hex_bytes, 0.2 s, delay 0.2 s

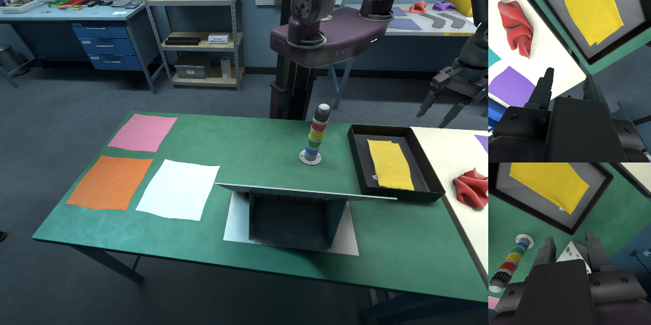R 512 402 493, 0 100 -2, 55 -1 -83, 50. L 685 406 610, 0 100 -1, -55 1 83, 50. Base. Camera 1503, -3 76 65, 100 4 0

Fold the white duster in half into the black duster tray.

7F58087FC80C80B7FF78A8078027FE80080080077F776632756
